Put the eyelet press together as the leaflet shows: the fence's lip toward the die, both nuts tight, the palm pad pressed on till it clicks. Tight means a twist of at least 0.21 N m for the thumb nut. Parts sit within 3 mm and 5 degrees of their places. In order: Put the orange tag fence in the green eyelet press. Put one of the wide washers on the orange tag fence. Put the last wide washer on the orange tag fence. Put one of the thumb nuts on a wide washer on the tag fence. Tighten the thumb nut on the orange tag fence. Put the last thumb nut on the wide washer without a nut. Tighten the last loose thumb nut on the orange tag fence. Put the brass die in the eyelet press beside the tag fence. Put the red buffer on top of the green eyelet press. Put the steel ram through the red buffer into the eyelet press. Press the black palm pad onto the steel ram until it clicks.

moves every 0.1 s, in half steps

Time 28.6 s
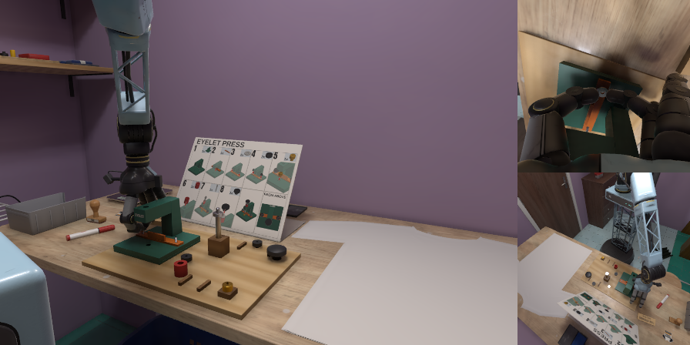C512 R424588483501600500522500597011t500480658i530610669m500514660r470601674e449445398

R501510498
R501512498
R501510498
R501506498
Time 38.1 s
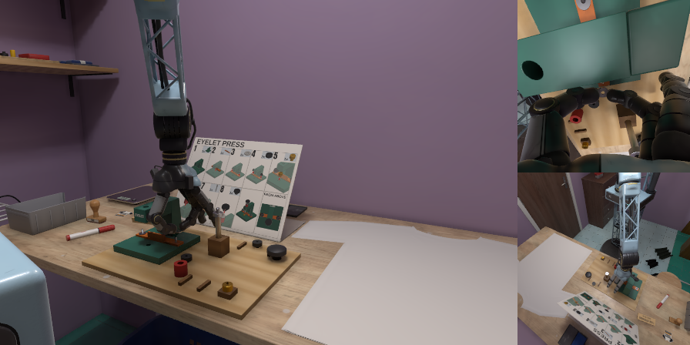C512 R452583467500600500568500573011t500481658i530600674m500515660r470605672e460429389

R494508504
R494508504
R495508502
R495508502
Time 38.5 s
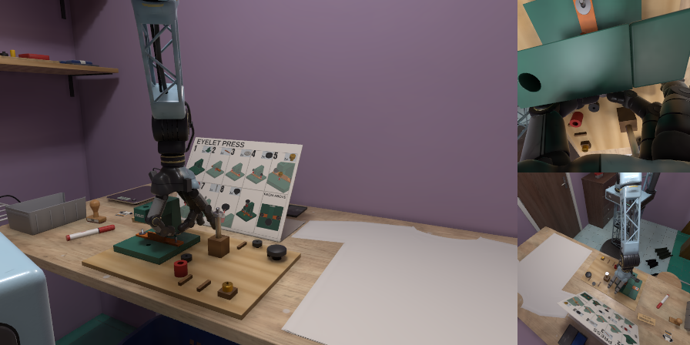C512 R451585468500600500568500573011t500481658i530600674m500515660r470605672e459431390

R495510502
R497510501
R499510502
R500510500
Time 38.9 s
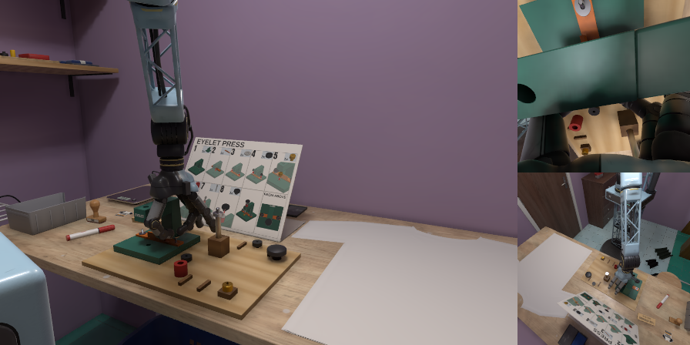C512 R450587468500600500568500573011t500481658i530600674m500515660r470605672e458432391

R500512500
R500512500
R500510500
R501508498t500503499m500493496
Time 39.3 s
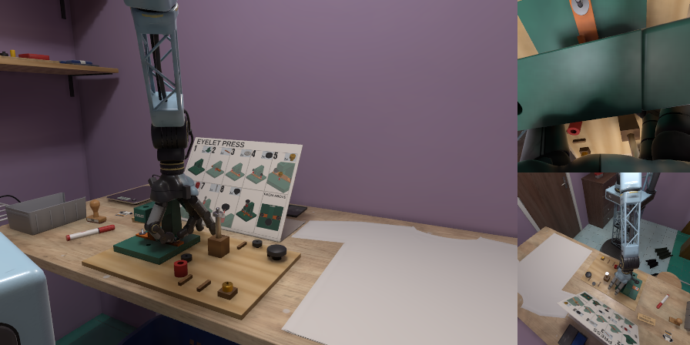C512 R450590468500600500568500573011t500481658i530600674m500515660r470605672e458434392

R501506498
hold
hold
hold
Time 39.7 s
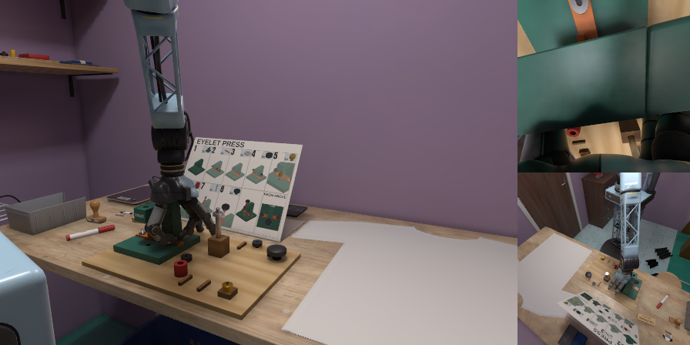C512 R450590468500600500568500573011t500480659i530600674m500514660r470605672e458435392

Rt500502499m500497499
R500502500t500500499m500499500
Rt500499500m500501500
R501498498
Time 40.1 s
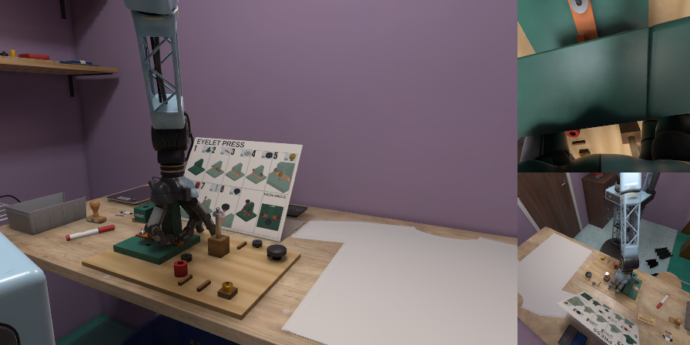C512 R450591468500600500568500573011t500480658i530600674m500515660r470605672e458435393

R501488496t500498500m500502500
R504480495t500496500i500510494m500505500r500508495
R507476494t500493500i500516490m500508500r500513491
R507478494t500493500i500518488m500509500r500513491
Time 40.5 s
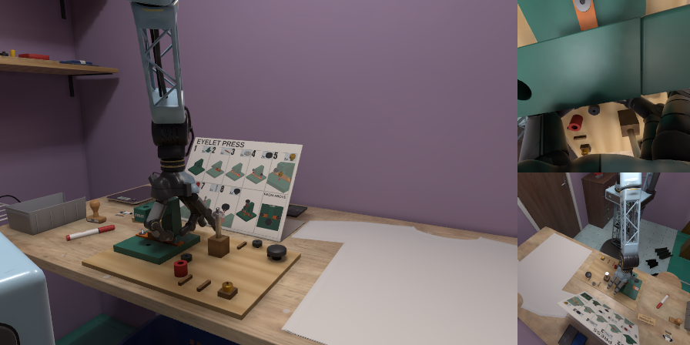C512 R451587467500600500568500573021t500476658i530611667m500520660r470613666e459432391

R503486497i500514490r500510492
Ri500510492r500508493
Rt500499500
hold
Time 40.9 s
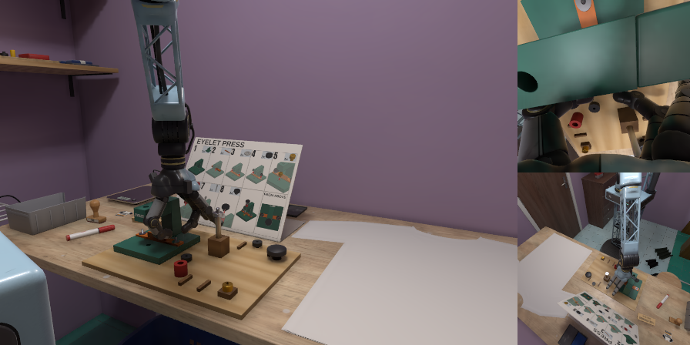C512 R451586467500600500568500573030t500472658i530624658m500525660r470619662e459431390

Rm500501500
Rt500493507i500501499m500508507
Rt500476517m500528517
Rt500453520m500550519
Rt500447512m500555510
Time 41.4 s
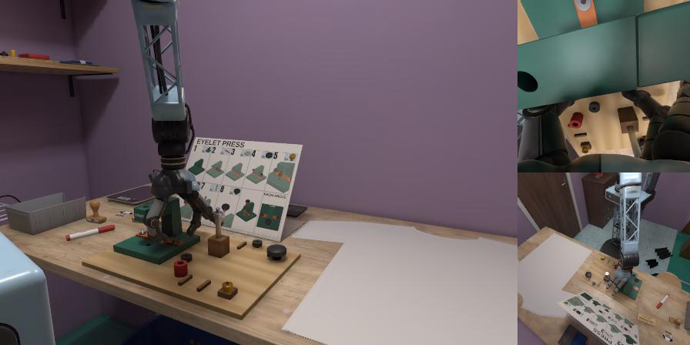C512 R451586467500600500568500573077t500451674i530624657m500551677r470619662e459431390

hold
Rt500479498m500519497
Rt500488497
hold
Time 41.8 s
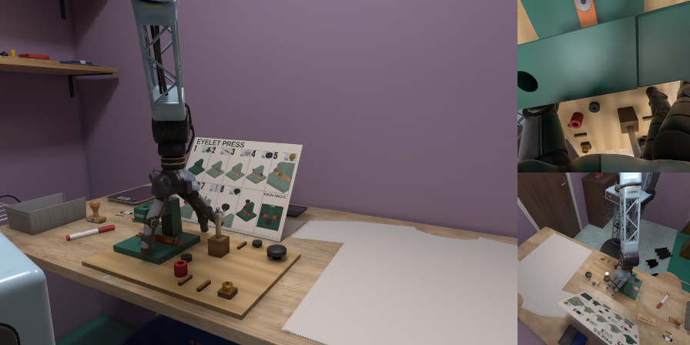C512 R451586467500600500568500573152t500412677i530624657m500590678r470619662e459431390

R501498498t500498499m500498500r500506495
R501488496t500504499m500494500
R503476493t500508500m500491500
R503456482t500510500m500490500r500503497
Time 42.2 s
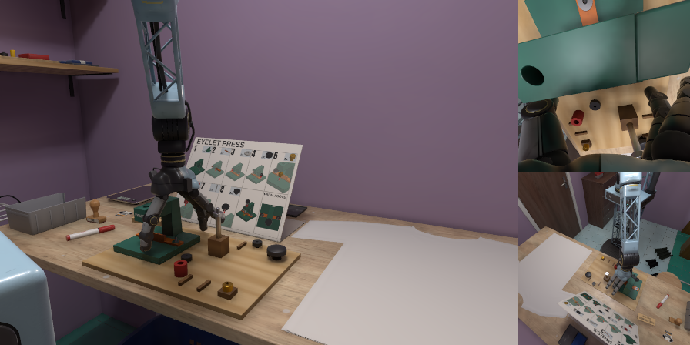C512 R452583466500600500568500573147t500413676i530624657m500584678r470623658e459429389

R501440468t500510500m500490500e509444465
R506424451t500509500m500490500
R510418440500504500500t500507500m500489500
R512428445500520500500t500506500m500489500
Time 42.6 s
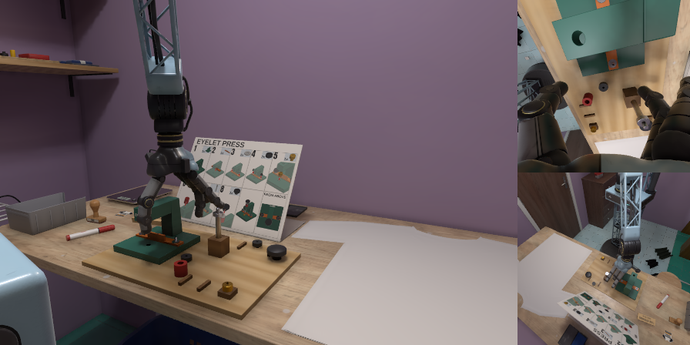C512 R453569457500600501569499572124t500424677i530624657m500571678r470622660e460414380

R512448456497536501500t500506499m500489500
R512470468497548501500t500507499m500489500
R511484481498554499500t500507499m500488500
R511492489498554499500t500508500m500488500
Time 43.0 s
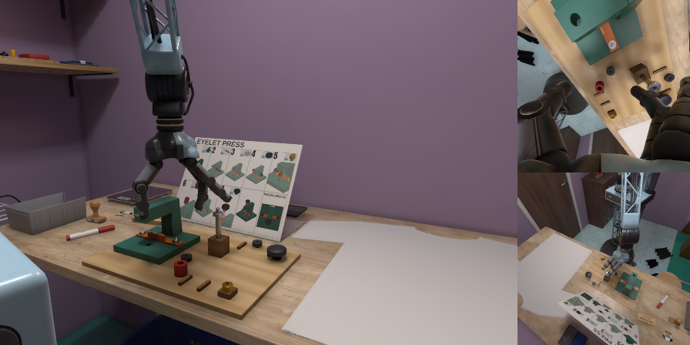C512 R455561450500600501589499546103t500431676i530624657m500558678r470622660e457405373

R509498493498554499500t500509500m500488500
R510504495500552500500t500509500m500489500
R507508498500550500500t500509500m500489500
R506512500500548500500t500509500m500489500
